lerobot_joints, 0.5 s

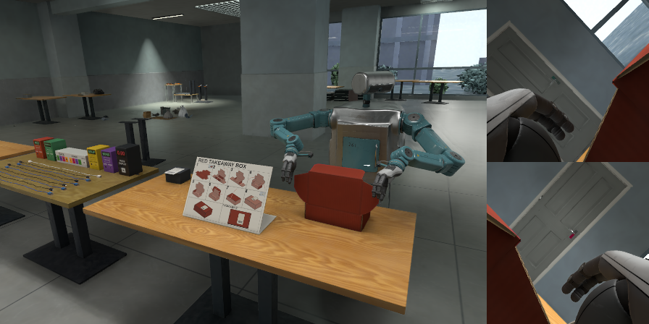R joints 94 42 -92 93 26 -43 70, 699 -170 950, 45 9 -89, 87 18 46, 58, tips 15 10 124, 22 83 125, 4 83 125. L joints 64 41 -49 97 25 -53 42, 689 218 951, 46 -7 -88, -87 13 -47, 57, tips 15 -11 124, 21 -83 126, 4 -83 125. Torso joints 239. Base. Camera 1921 441 1451, -78 -55 -29, -56 82 -3
{"right_j1.pos": 93.9, "right_j2.pos": 41.6, "right_j3.pos": -91.8, "right_j4.pos": 92.9, "right_j5.pos": 26.2, "right_j6.pos": -43.1, "right_j7.pos": 69.7, "right_grip.pos": 60, "right_thumb_x.pos": 15.2, "right_thumb_y.pos": 10.3, "right_thumb_z.pos": 124.3, "right_index_x.pos": 21.5, "right_index_y.pos": 83.1, "right_index_z.pos": 125.3, "right_middle_x.pos": 4.1, "right_middle_y.pos": 83.4, "right_middle_z.pos": 124.9, "left_j1.pos": 64.1, "left_j2.pos": 41.2, "left_j3.pos": -49.3, "left_j4.pos": 96.9, "left_j5.pos": 25.1, "left_j6.pos": -52.6, "left_j7.pos": 42.0, "left_grip.pos": 59, "left_thumb_x.pos": 14.7, "left_thumb_y.pos": -11.0, "left_thumb_z.pos": 124.4, "left_index_x.pos": 21.0, "left_index_y.pos": -82.6, "left_index_z.pos": 125.7, "left_middle_x.pos": 4.0, "left_middle_y.pos": -82.6, "left_middle_z.pos": 124.8, "t1.pos": 239.4, "forward.pos": 0.0, "left.pos": 0.0, "turn_left.pos": 0.0}

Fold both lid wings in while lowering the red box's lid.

{"right_j1.pos": 93.0, "right_j2.pos": 42.4, "right_j3.pos": -90.8, "right_j4.pos": 98.3, "right_j5.pos": 24.3, "right_j6.pos": -46.5, "right_j7.pos": 71.4, "right_grip.pos": 60, "right_thumb_x.pos": 15.3, "right_thumb_y.pos": 10.4, "right_thumb_z.pos": 124.3, "right_index_x.pos": 21.6, "right_index_y.pos": 83.1, "right_index_z.pos": 125.2, "right_middle_x.pos": 4.1, "right_middle_y.pos": 83.5, "right_middle_z.pos": 124.8, "left_j1.pos": 62.6, "left_j2.pos": 41.7, "left_j3.pos": -49.2, "left_j4.pos": 102.1, "left_j5.pos": 24.0, "left_j6.pos": -55.6, "left_j7.pos": 43.9, "left_grip.pos": 59, "left_thumb_x.pos": 14.8, "left_thumb_y.pos": -10.7, "left_thumb_z.pos": 124.4, "left_index_x.pos": 21.0, "left_index_y.pos": -82.4, "left_index_z.pos": 125.7, "left_middle_x.pos": 4.0, "left_middle_y.pos": -82.8, "left_middle_z.pos": 124.8, "t1.pos": 239.3, "forward.pos": 0.1, "left.pos": -0.2, "turn_left.pos": 0.0}
